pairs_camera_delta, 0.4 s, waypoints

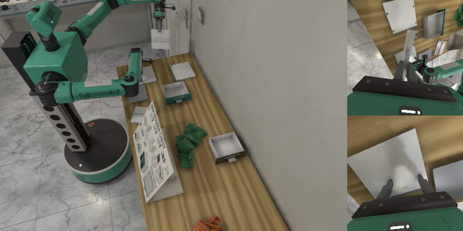R -240 -284 1689, 4 63 78, 11 77 -63, 70. L -96 -593 1592, -5 89 46, -19 44 -88, 11. Base. Camera 1148, -4 -63 -78

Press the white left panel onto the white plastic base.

R: position x=-27 y=+6 z=+1 rotation rx=+0.0 ry=-0.4 rz=+0.4 | L: position x=+0 y=+0 z=+0 rotation rx=-0.1 ry=+0.0 rz=+0.0 grip=-11
